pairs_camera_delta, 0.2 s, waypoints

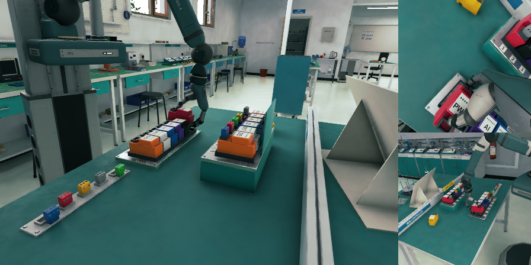R -49 -67 969, -67 58 47, 64 77 -4, 70, tips 15 4 124, 21 88 125, 4 89 125. Base. Camera 1128, 3 -94 -34

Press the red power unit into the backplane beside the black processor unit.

position x=+0 y=+3 z=+0 rotation rx=-0.1 ry=+0.3 rz=-0.2 grip=-15 thumb thumb_x=+1 thumb_y=+27 thumb_z=-2 index index_x=+0 index_y=-18 index_z=-1 middle middle_x=+0 middle_y=-8 middle_z=-1 | base forward=+0 left=+0 turn_left=+0.0
